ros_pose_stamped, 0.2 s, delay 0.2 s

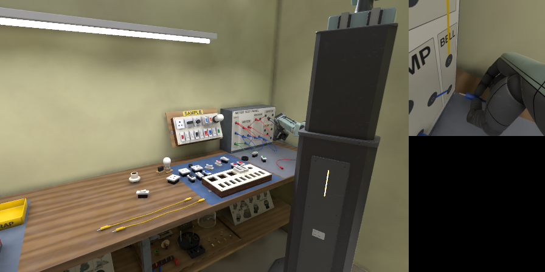R 604 511 48, 12 38 -92, 96 -30 0, 0, tips 23 41 128, 25 66 130, 8 54 76, -14 52 67. Base. Camera -1081 -137 551, 74 62 -26, 64 -77 0
pose: {position: {x: 0.6040, y: 0.5107, z: 0.0477}, orientation: {x: -0.788, y: -0.581, z: -0.164, w: 0.121}}
gripper: {position: 0.0002}
thumb: {thumb_x: 0.0227, thumb_y: 0.0408, thumb_z: 0.1284}
index: {index_x: 0.0247, index_y: 0.0661, index_z: 0.1304}
middle: {middle_x: 0.0078, middle_y: 0.0541, middle_z: 0.0758}
ring: {ring_x: -0.0136, ring_y: 0.0517, ring_z: 0.0674}
base: {forward: 0.0000, left: 0.0000, turn_left: 0.000}

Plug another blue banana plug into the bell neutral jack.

pose: {position: {x: 0.6040, y: 0.5221, z: 0.0488}, orientation: {x: -0.799, y: -0.566, z: -0.166, w: 0.118}}
gripper: {position: 0.0000}
thumb: {thumb_x: 0.0227, thumb_y: 0.0446, thumb_z: 0.1275}
index: {index_x: 0.0257, index_y: 0.0621, index_z: 0.1286}
middle: {middle_x: 0.0078, middle_y: 0.0531, middle_z: 0.0778}
ring: {ring_x: -0.0136, ring_y: 0.0507, ring_z: 0.0694}
